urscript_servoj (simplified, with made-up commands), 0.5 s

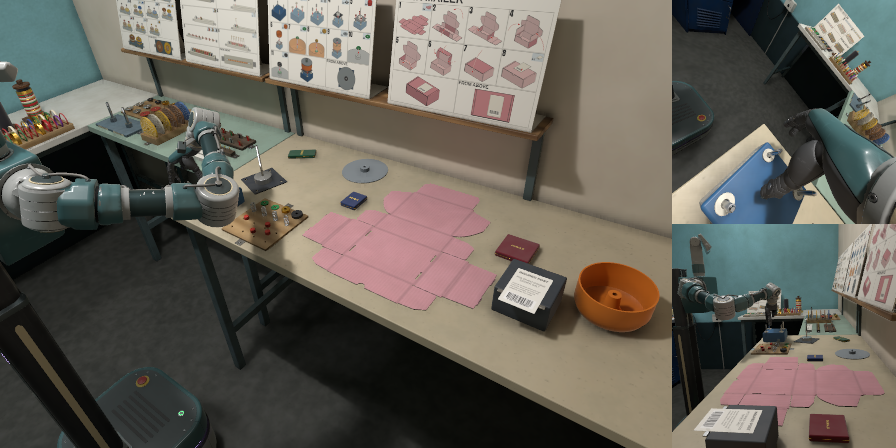R joints 70 35 -67 96 104 -80 -53, 480 -7 106, 0 0 -100, -34 94 0, 93, tips 16 -10 124, 21 104 125, 4 94 125, -10 40 66, -21 39 60. Torso joints 651. Base. Camera -199 -1174 834, 60 53 -60, 60 -79 -9
servoj([1.2151, 0.6151, -1.1623, 1.6786, 1.8092, -1.3964, -0.9318])
rq_move(7)
set_thumb([0.016, -0.010, 0.124])
set_index([0.021, 0.104, 0.125])
set_middle([0.004, 0.094, 0.125])
set_ring([-0.010, 0.040, 0.066])
set_little([-0.021, 0.039, 0.060])
set_torso([0.651])
set_base([0.000, 0.000, 0.0000])

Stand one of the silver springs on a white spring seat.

servoj([1.2366, 0.6152, -1.1487, 1.6818, 1.8252, -1.4161, -0.9160])
rq_move(3)
set_thumb([0.015, -0.006, 0.124])
set_index([0.024, 0.097, 0.125])
set_middle([0.006, 0.101, 0.125])
set_ring([-0.010, 0.040, 0.065])
set_base([0.000, 0.000, -0.0002])
